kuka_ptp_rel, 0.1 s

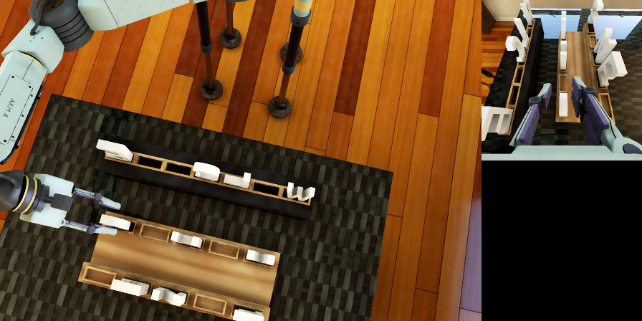R joints 62 83 -70 74 -59 98 -74, 761 -116 888, -3 68 -73, 100 5 0, 36. Torso joints 581. Base. Camera 784 156 1745, -23 -6 -97, -27 96 1

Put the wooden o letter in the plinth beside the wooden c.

PTP_REL {A1 -0.09, A2 -0.18, A3 -0.16, A4 -0.28, A5 -0.18, A6 -0.06, A7 -0.33}
